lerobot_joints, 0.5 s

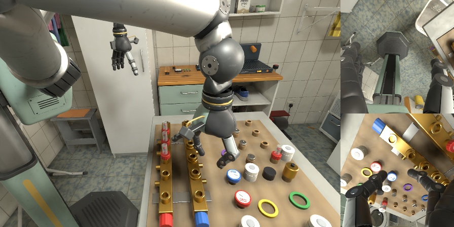R joints 31 129 -45 111 -71 28 3, 250 -632 166, 1 0 -100, 4 100 0, 38, tips 0 -28 144, 23 103 129, 0 27 146, -23 102 129. L joints 136 6 -106 106 -65 41 -77, 404 -50 240, 0 1 -100, 0 -100 -1, 126, tips 0 76 145, 23 -74 147, 0 -74 147, -23 -74 147. Torso joints 737. Base. Camera -33 -786 482, 60 61 -52, 70 -72 -4
{"right_j1.pos": 30.8, "right_j2.pos": 129.2, "right_j3.pos": -44.6, "right_j4.pos": 110.7, "right_j5.pos": -70.7, "right_j6.pos": 27.7, "right_j7.pos": 3.0, "right_grip.pos": 30, "right_thumb_x.pos": 0.0, "right_thumb_y.pos": -28.3, "right_thumb_z.pos": 144.5, "right_index_x.pos": 23.0, "right_index_y.pos": 102.6, "right_index_z.pos": 128.9, "right_middle_x.pos": 0.0, "right_middle_y.pos": 27.2, "right_middle_z.pos": 146.2, "right_ring_x.pos": -23.0, "right_ring_y.pos": 102.3, "right_ring_z.pos": 129.2, "left_j1.pos": 136.3, "left_j2.pos": 5.9, "left_j3.pos": -105.8, "left_j4.pos": 106.3, "left_j5.pos": -65.3, "left_j6.pos": 41.1, "left_j7.pos": -76.8, "left_grip.pos": 100, "left_thumb_x.pos": 0.0, "left_thumb_y.pos": 75.7, "left_thumb_z.pos": 144.9, "left_index_x.pos": 23.0, "left_index_y.pos": -74.1, "left_index_z.pos": 146.5, "left_middle_x.pos": 0.0, "left_middle_y.pos": -74.1, "left_middle_z.pos": 146.5, "left_ring_x.pos": -23.0, "left_ring_y.pos": -74.1, "left_ring_z.pos": 146.5, "t1.pos": 737.2, "forward.pos": 0.0, "left.pos": 0.0, "turn_left.pos": 0.0}

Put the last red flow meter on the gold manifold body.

{"right_j1.pos": 30.9, "right_j2.pos": 129.1, "right_j3.pos": -45.1, "right_j4.pos": 110.3, "right_j5.pos": -70.6, "right_j6.pos": 27.7, "right_j7.pos": 2.5, "right_grip.pos": 31, "right_thumb_x.pos": 0.0, "right_thumb_y.pos": -28.2, "right_thumb_z.pos": 144.4, "right_index_x.pos": 23.0, "right_index_y.pos": 102.5, "right_index_z.pos": 129.0, "right_middle_x.pos": 0.0, "right_middle_y.pos": 27.7, "right_middle_z.pos": 145.9, "right_ring_x.pos": -23.0, "right_ring_y.pos": 101.9, "right_ring_z.pos": 129.7, "left_j1.pos": 136.3, "left_j2.pos": 5.4, "left_j3.pos": -105.5, "left_j4.pos": 106.1, "left_j5.pos": -65.3, "left_j6.pos": 41.2, "left_j7.pos": -76.6, "left_grip.pos": 100, "left_thumb_x.pos": 0.0, "left_thumb_y.pos": 75.8, "left_thumb_z.pos": 144.9, "left_index_x.pos": 23.0, "left_index_y.pos": -74.1, "left_index_z.pos": 146.5, "left_middle_x.pos": 0.0, "left_middle_y.pos": -74.1, "left_middle_z.pos": 146.5, "left_ring_x.pos": -23.0, "left_ring_y.pos": -74.1, "left_ring_z.pos": 146.5, "t1.pos": 737.2, "forward.pos": 1.9, "left.pos": 1.9, "turn_left.pos": 0.0}
